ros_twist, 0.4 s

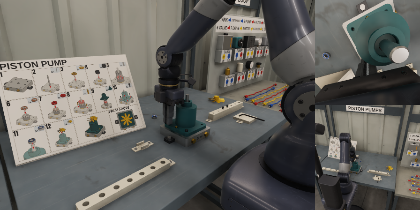R 448 55 55, 0 0 -100, -99 12 0, 9. Base. Camera -19 519 352, 70 -62 -34, -66 -75 1

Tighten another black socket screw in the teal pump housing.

twist: {linear: {x: 0.006, y: -0.006, z: 0.001}, angular: {x: 0.00, y: -0.01, z: -2.01}}
gripper: {position: 0.000}
cmd_vel: {linear: {x: 0.000, y: 0.000}, angular: {z: 0.000}}
